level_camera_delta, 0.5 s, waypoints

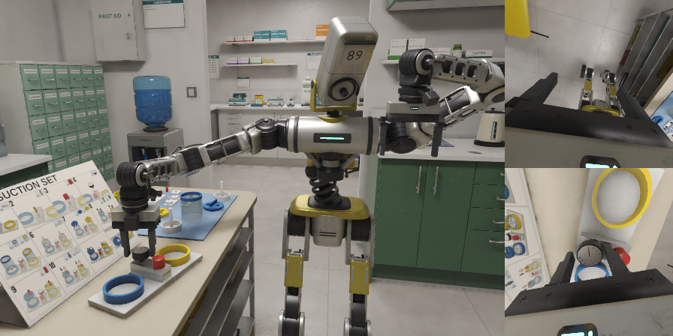R -300 445 860, 0 100 0, 100 0 -1, 56. L 380 188 870, 0 100 0, -98 0 21, 110. Base. Camera 520, 0 25 97, 100 1 0

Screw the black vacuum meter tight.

R500501500500416500500 L500500500 B500500500
